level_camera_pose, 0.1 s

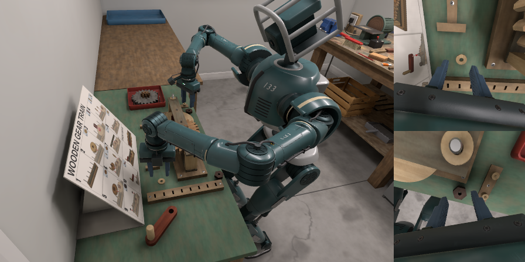R -16 630 986, 1 100 -1, -70 1 72, 45. L -101 642 557, 0 100 0, 100 0 8, 42. Base. Camera 694, 3 63 77, 100 -4 0
R496657496501600499430501572045 L475660389500600500600500508042 B500500500

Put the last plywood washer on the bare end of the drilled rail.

R498660497501600499429501570045 L475661389500600500600500508042
